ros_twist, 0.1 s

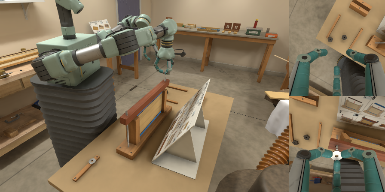R 515 116 262, 0 1 -100, -50 -87 0, 23, tips 0 -21 133, 17 10 133, -16 10 133. L 399 365 268, 29 11 -95, 69 -71 13, 57, tips 0 36 147, 32 -18 147, -31 -18 147. Base. Camera 642 -817 651, -22 84 -50, 97 26 0

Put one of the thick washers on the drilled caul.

right_twist: {linear: {x: 0.007, y: 0.001, z: -0.089}, angular: {x: -0.11, y: 0.07, z: 0.00}}
right_gripper: {position: 0.008}
right_thumb: {thumb_x: 0.000, thumb_y: 0.000, thumb_z: 0.000}
right_index: {index_x: 0.000, index_y: 0.000, index_z: 0.000}
right_middle: {middle_x: 0.000, middle_y: 0.000, middle_z: 0.000}
left_twist: {linear: {x: 0.000, y: 0.000, z: 0.000}, angular: {x: 0.00, y: 0.00, z: 0.00}}
left_gripper: {position: 0.056}
left_thumb: {thumb_x: 0.000, thumb_y: 0.000, thumb_z: 0.000}
left_index: {index_x: 0.000, index_y: 0.000, index_z: 0.000}
left_middle: {middle_x: 0.000, middle_y: 0.000, middle_z: 0.000}
cmd_vel: {linear: {x: 0.000, y: 0.000}, angular: {z: 0.00}}
